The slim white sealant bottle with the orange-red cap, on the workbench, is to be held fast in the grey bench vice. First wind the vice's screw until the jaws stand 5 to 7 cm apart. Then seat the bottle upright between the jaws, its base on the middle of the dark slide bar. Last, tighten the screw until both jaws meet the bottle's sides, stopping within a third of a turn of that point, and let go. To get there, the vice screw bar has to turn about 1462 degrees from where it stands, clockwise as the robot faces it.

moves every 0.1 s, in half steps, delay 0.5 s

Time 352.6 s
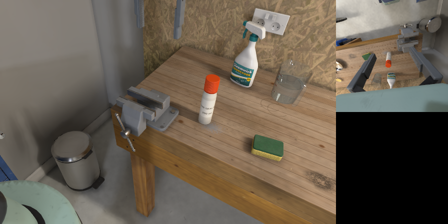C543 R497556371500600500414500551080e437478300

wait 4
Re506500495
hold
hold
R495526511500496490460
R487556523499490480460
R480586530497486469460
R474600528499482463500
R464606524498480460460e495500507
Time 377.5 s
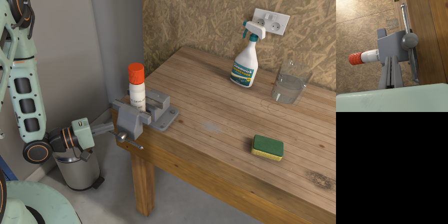C543 R467642386591500541500600500000e411551383

R601486438
R591448441
R563408458
R532384478
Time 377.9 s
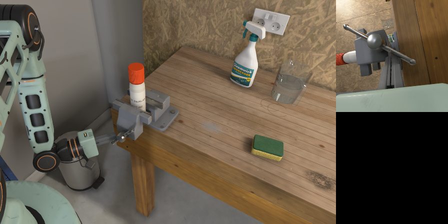C543 R470659385591499541501600500000e413571386

R488382507
R452394528
R421432548
R403472560
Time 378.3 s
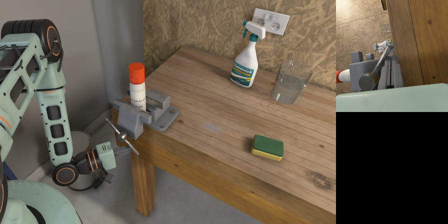C543 R487654375591500542500600500000e422568387

R404522563
R416562556
R446598540
R480616518
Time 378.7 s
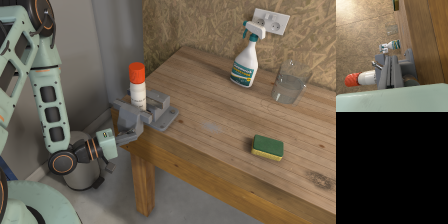C543 R483638377591500541500600500000e417547382

R528610488
R561594464
R588550446e553572514
R601512438
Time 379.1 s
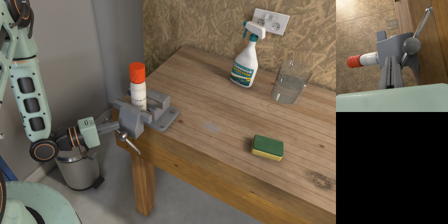C543 R469642386591500541500600500000e409553383

R590478443
R572458452
R543450469
R525456481
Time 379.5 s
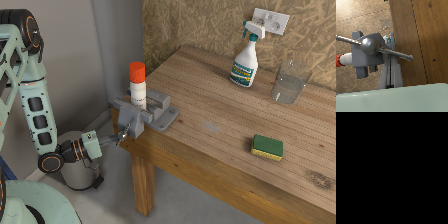C543 R474660385591499542501600501000e412572386

R520464485
R519468486
hold
hold
